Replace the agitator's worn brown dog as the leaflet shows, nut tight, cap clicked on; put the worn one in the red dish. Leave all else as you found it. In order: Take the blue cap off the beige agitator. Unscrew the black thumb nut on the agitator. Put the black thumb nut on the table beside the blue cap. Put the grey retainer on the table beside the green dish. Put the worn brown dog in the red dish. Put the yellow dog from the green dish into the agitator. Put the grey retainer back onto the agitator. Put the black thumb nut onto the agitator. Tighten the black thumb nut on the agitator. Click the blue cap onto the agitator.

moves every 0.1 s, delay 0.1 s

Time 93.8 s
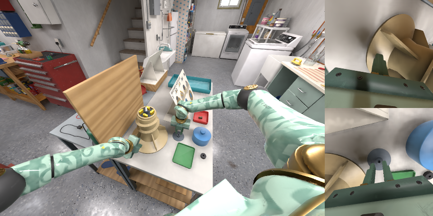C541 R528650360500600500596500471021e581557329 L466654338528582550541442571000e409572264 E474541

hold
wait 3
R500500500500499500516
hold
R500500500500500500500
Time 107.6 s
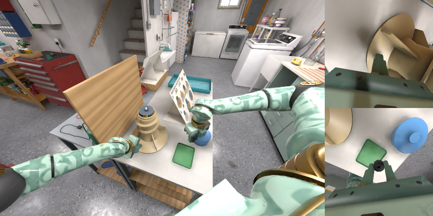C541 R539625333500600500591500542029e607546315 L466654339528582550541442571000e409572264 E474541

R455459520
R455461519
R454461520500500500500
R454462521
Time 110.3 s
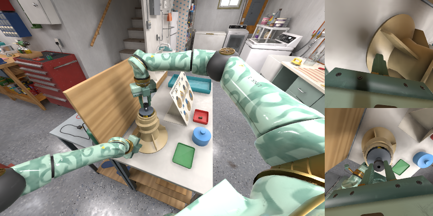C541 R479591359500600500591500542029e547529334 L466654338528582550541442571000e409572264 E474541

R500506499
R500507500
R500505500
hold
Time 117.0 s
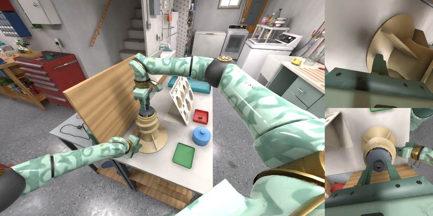C541 R479594359500600500481500402042e547535335 L466654338528582550541442571000e409572264 E474541

R500499500500446500500
R500500499500446499500
R500500500500446499500
R500500500500446500500
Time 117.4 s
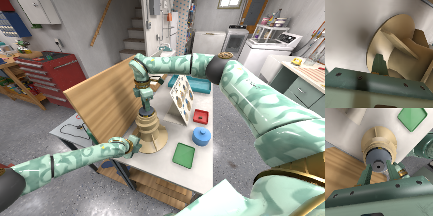C541 R479594359500600500547500412042e547532334 L466654338528582550541442571000e409572264 E474541

R500499500500446500500
R500499500500446500500
R500500500500458499500
R500500500499479499500
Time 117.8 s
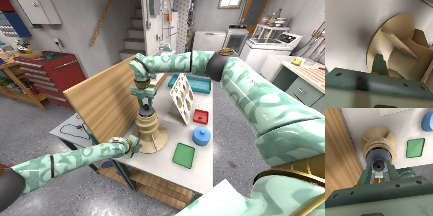C541 R478594359500600500596500471042e546530334 L466654338528582550541442571000e409572264 E474541

R500500500500494500500
hold
hold
hold
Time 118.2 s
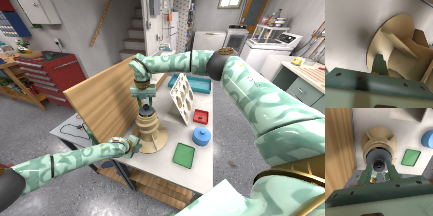C541 R478594359500600500600500500042e546529334 L466654338528582550541442571000e409572264 E474541

R500499500500501500460
R501499500500500500460
R501500500500500500461
hold
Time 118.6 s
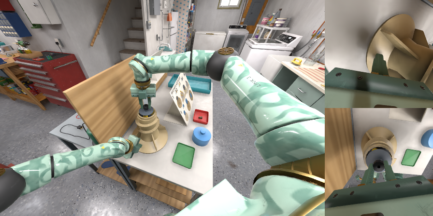C541 R479594359500600500600500500029e546529334 L466654338528582550541442571000e409572264 E474541

R500500500500512500500
R500500500500532500500
R500500500500547500500
R500500500500552500500
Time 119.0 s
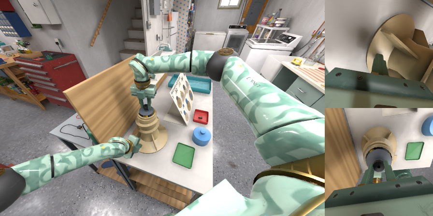C541 R479594359500600500598500479029e546530334 L466654338528582550541442571000e409572264 E474541

R500500500500553500500e502510501
R501500500500553501500
R501500499500553501500
R501500499500553500500
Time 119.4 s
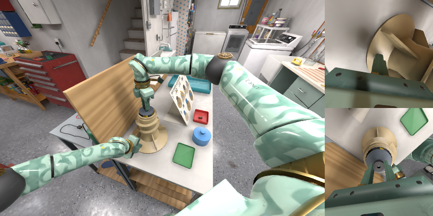C541 R479594359500600500548500412029e547533334 L466654338528582550541442571000e409572264 E474541

R501500499500553501500
R501500499500553501500
R501500499500553500500
R501500499500553500500
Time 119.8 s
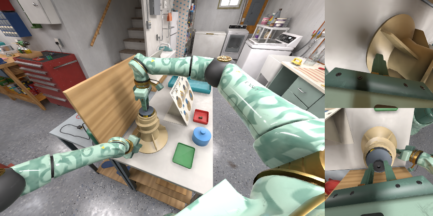C541 R479594359500600500473500404029e547535334 L466654338528582550541442571000e409572264 E474541

R501500499500553500500
R501500499501554500500
R501500499501553500500
R501500499501553500500
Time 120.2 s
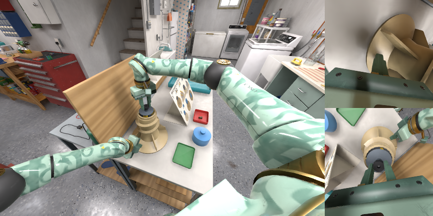C541 R479594359500600500419500442029e547537335 L466654338528582550541442571000e409572264 E474541

R500500499501553500500
R500500499501553500500
R500500499500553500500
R500500499500554500500
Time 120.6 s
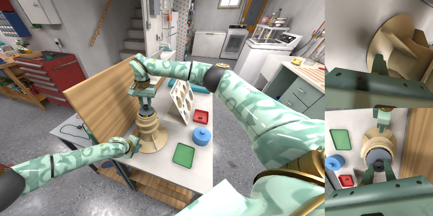C541 R479594359500600500401500515029e547540335 L466654338528582550541442571000e409572264 E474541

R500500499501553500500
R500500499501553500500e501512499
R500500499501553500500
R500500499500553501500
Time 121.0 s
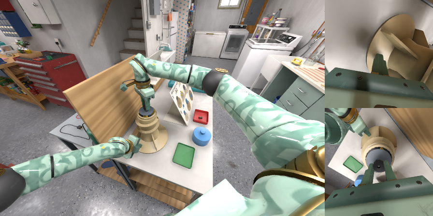C541 R479594359500600500448501585029e547544335 L466654338528582550541442571000e409572264 E474541

R499500499501553501500
R499500499501553500500
R499500499501553501500
R499500499501553501500
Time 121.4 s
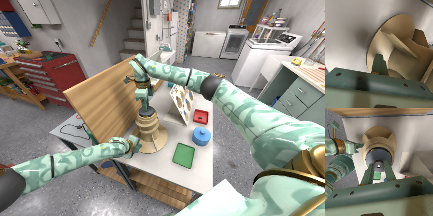C541 R479594359500600499522500597029e546548334 L466654338528582550541442571000e409572264 E474541

R500500500501542500500
R500500500501521500500
hold
hold
